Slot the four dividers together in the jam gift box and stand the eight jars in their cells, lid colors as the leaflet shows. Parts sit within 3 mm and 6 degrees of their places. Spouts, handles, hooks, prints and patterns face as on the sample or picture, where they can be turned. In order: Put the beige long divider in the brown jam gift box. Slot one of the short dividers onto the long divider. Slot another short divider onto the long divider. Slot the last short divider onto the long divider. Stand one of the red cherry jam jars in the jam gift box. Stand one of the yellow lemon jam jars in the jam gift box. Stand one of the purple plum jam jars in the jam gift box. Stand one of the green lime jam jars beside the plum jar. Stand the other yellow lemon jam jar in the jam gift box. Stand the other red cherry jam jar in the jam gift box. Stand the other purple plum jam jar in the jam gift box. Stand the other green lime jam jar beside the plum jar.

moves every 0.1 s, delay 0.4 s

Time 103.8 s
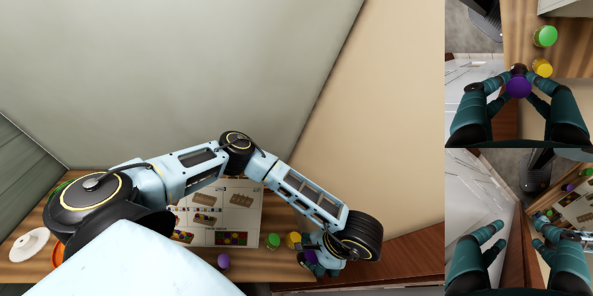C546 R579552234500600500423500564045t519469631i519530631m481530631r481470631e581506158 L569633275501600500500500600020t519517630i519481630m481481630r481518630e505568320 E540545

L483477577
L480481577500501500500
L476487577
L471494576
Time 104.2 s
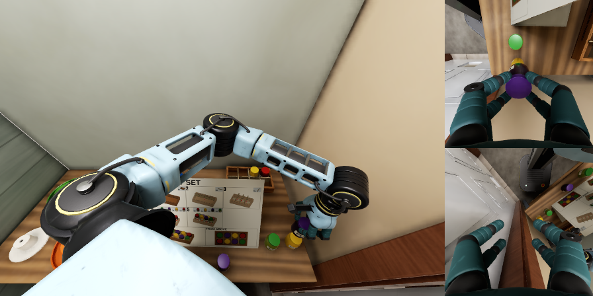C546 R579552234500600500423500564045t519469631i519530631m481530631r481470631e581506158 L565622297500600500501500600020t519517630i519481630m481481630r481518630e494562330 E540545

L466503573501501500500
L461511570
L456519566
L453524562
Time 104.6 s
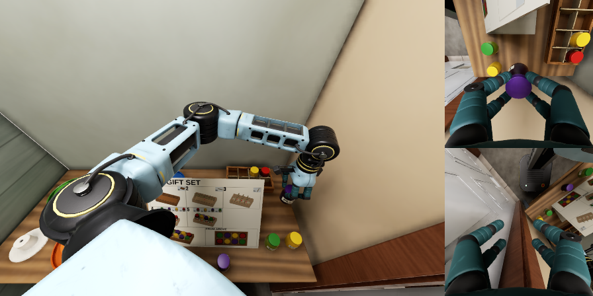C546 R579552234500600500423500564045t519469631i519530631m481530631r481470631e581506158 L559616322500600499502501600020t519517630i519481630m481481630r481518630e482559336 E540545

L453528558501501500500
L455531553
L461532546e479506501
L470532537
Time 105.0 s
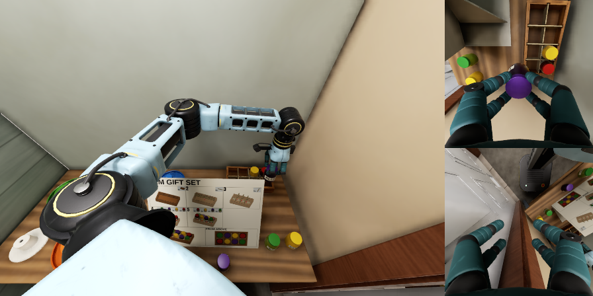C546 R579552234500600500423500564045t519469631i519530631m481530631r481470631e581506158 L546620345501600500503500600020t519517630i519481630m481481630r481518630e468560339 E540545

L480529526
L489525517
L495519509
L499512504
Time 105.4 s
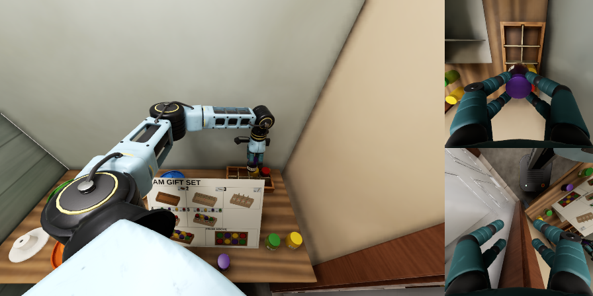C546 R579552234500600500423500564045t519469631i519530631m481530631r481470631e581506158 L533630363501600500504500600020t519517630i519481630m481481630r481518630e460563339 E540545

hold
hold
hold
hold
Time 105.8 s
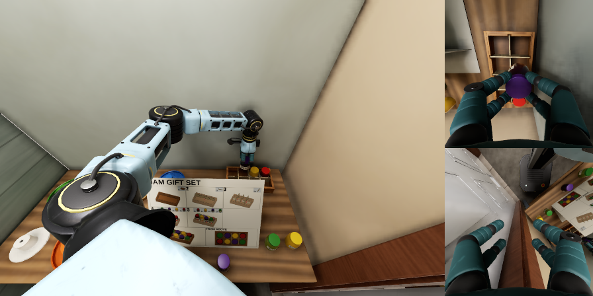C546 R579552234500600500423500564045t519469631i519530631m481530631r481470631e581506158 L529638369500600500504500600020t519517630i519481630m481481630r481518630e460565339 E540545

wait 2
L500507499500501500500
L500514499499502501500
L500520499
L500522500
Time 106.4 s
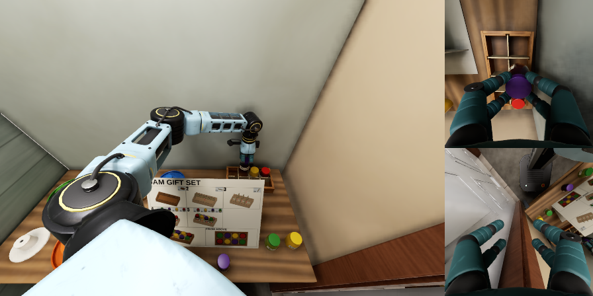C546 R579552234500600500423500564045t519469631i519530631m481530631r481470631e581506158 L529639369500600500504500600020t519517630i519481630m481481630r481518630e461566339 E540545

L500521499
L500519499
L499518499
L499519499
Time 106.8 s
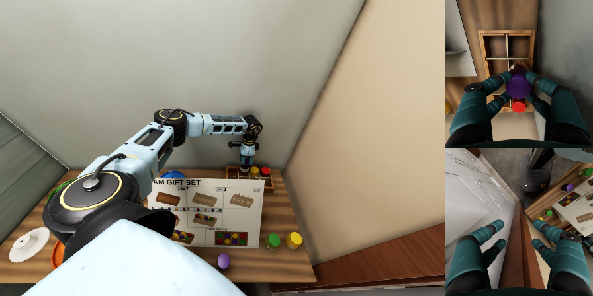C546 R579552234500600500423500564045t519469631i519530631m481530631r481470631e581506158 L529644369499600499505501600020t519517630i519481630m481481630r481518630e463568338 E540545

L499521499
L499523499
L499521499
L499517500
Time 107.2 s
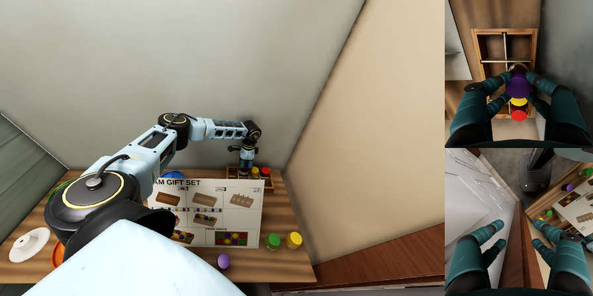C546 R579552234500600500423500564045t519469631i519530631m481530631r481470631e581506158 L529651369499600499505501600020t519517630i519481630m481481630r481518630e465571337 E540545

hold
L499505499
hold
hold
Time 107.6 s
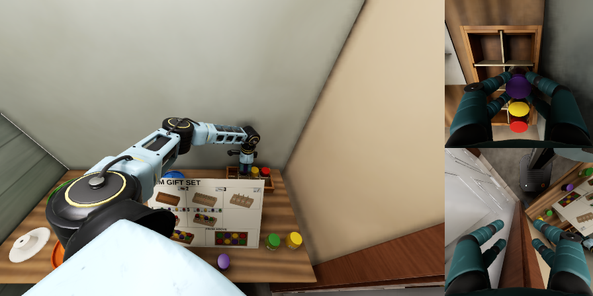C546 R579552234500600500423500564045t519469631i519530631m481530631r481470631e581506158 L529657369499600499505501600020t519517630i519481630m481481630r481518630e467574336 E540545

L500501500
Lt499490497i501518493m501518494r501482493
Li501518493m501518494r501482493
Li501518493m501518493r501482493
Lt500495498i501509497m501509497r501491497
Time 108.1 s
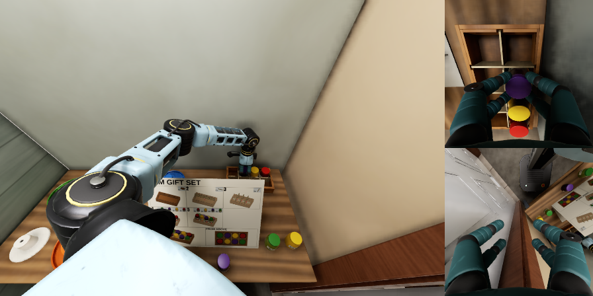C546 R579552234500600500423500564045t519469631i519530631m481530631r481470631e581506158 L529658369500600499505501600020t519517630i519481630m481481630r481518630e467575336 E540545

Lt501500500i500499500m500500499r500500499
Lt500502500i500498500m500498500r500502500
Lt500504500i500496500m500496500r500504500
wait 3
Lt500502500i500499500r500501500
L499500499t500502500i500498500r500502500
L499499499t499503501m500499501
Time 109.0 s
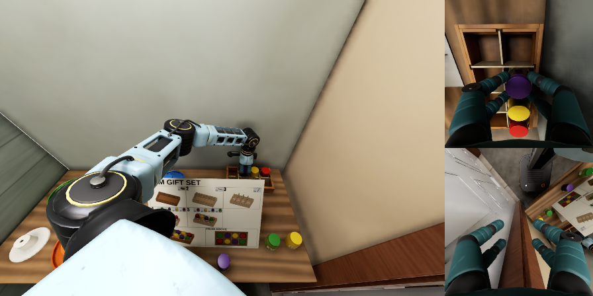C546 R579552234500600500423500564045t519469631i519530631m481530631r481470631e581506158 L529659369499600499505501600028t519522630i519477631m481476630r481523630e467575336 E540545

L499496499r500501501
L500491499r500501501
L500483497
L500474493
L504465484t500506500i500494500m500494500r500506500
L510457472500498500500
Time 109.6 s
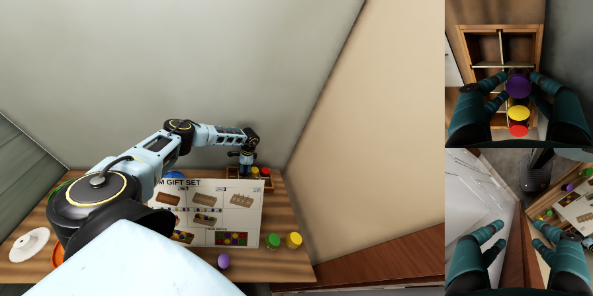C546 R579552234500600500423500564045t519469631i519530631m481530631r481470631e581506158 L529657369499600499505501600034t518525631i519475631m481475631r481525631e466574336 E540545

L519453460500497500500
L527453451500496500500
L532455444500495500500
L534459439500494500500
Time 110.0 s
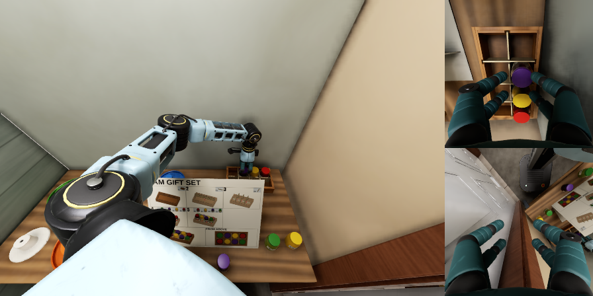C546 R579552234500600500423500564045t519469631i519530631m481530631r481470631e581506158 L531647365500600500505500600041t518529631i519472631m481472631r481529631e463569338 E540545

L532466435499494500500e525488499
L529475430499494500500e528491497
L524488425499494500500e529497495
L518503423500493500500e529505493
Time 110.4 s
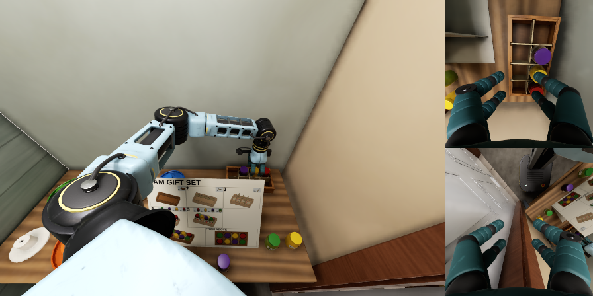C546 R579552234500600500423500564045t519469631i519530631m481530631r481470631e581506158 L540632348500600501499499600045t518531631i519469631m481469631r481531631e465565339 E540545

L511518423500493500500e526511492
L505530425499494500500
L501537429499494499500
L498541433499495499500
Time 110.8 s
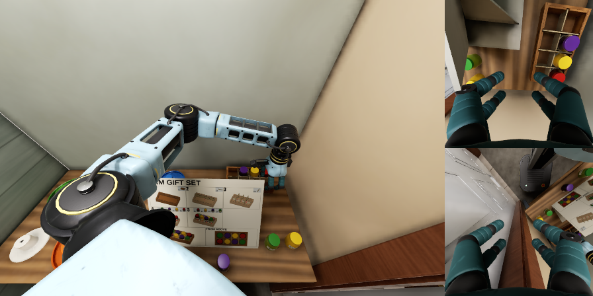C546 R579552234500600500423500564045t519469631i519530631m481530631r481470631e581506158 L549626325500600501492499600045t518531631i519469631m481469631r481531631e474563338 E540545

L497540442499496499500
L497538453499497500500
L497534467499497500500
L498528480
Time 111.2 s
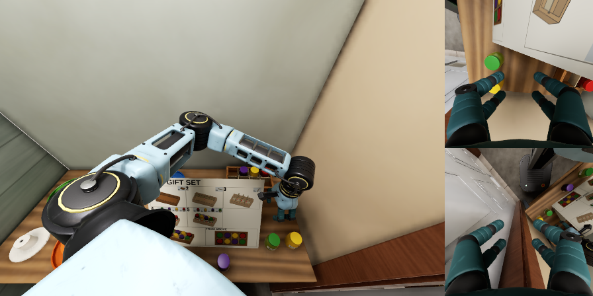C546 R579552234500600500423500564045t519469631i519530631m481530631r481470631e581506158 L550637302500600501485499599045t518531631i519469631m481469631r481531631e483569334 E540545

L499521490
L499512496
L499507499
hold
